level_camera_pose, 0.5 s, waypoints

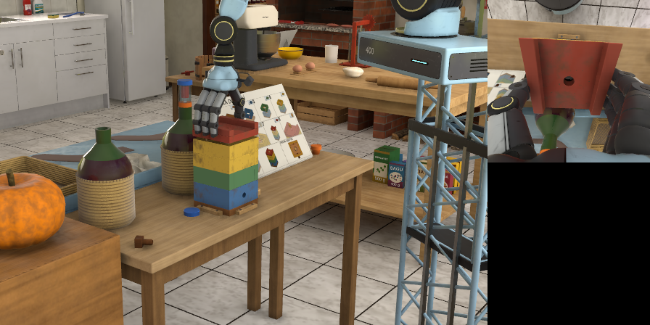R -57 496 2095, -1 100 0, -61 -1 -79, 134, tips 0 -80 177, 30 78 178, 0 78 179, -30 78 178. Base. Camera 752, 0 28 96, 100 -1 0
R486624774499600500439499421134t500500500i500500500m500500500r500500500 B500500500

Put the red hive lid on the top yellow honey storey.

R486626774499600500438499421120t500530503i500482502m500482503r500481503
